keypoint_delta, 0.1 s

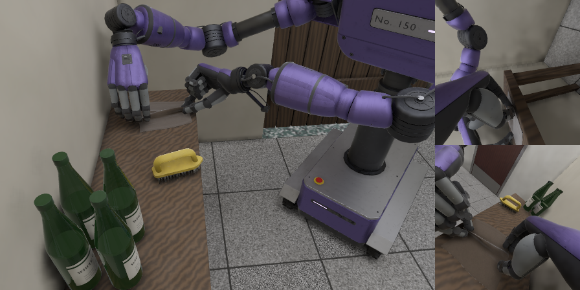R -281 718 1022, 1 100 0, 21 -1 -98, 45, tips 26 46 218, 36 118 220, 7 118 219, -22 119 213, -48 122 191. L -119 729 1061, -80 56 -21, 28 3 -96, 0, tips 27 -70 215, 29 -96 217, 12 -78 109, -17 -75 98, -39 -73 89. Camera 748, 0 66 75, 100 0 0

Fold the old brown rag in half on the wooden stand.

R499504500499500505501500496t500500500i500500500m500500500r500499500l501500500 L499503499501500499501500499t501493498i501507498m500500500r500500499l501500500
